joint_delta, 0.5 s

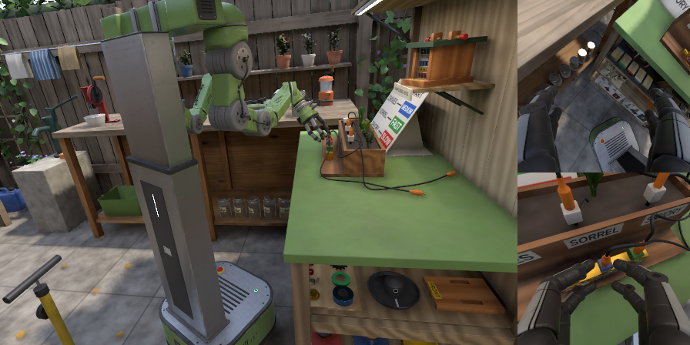R joints -8 -13 69 54 11 -140 -141, 506 -300 89, 3 -65 -76, -99 -11 6, 25, tips 19 -20 147, 18 22 147, -18 19 147, -18 -19 146. L joints 21 1 41 87 95 -145 128, 551 223 127, 37 -47 -80, -39 -86 32, 126, tips 18 74 147, 18 -74 147, -18 -74 147, -18 74 147. Torso joints 711. Base. Camera -602 -886 451, 69 61 -38, 63 -77 -9

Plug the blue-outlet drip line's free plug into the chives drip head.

R521480627484575371640499t500500500i500499500m500500500r500499500 B500500500
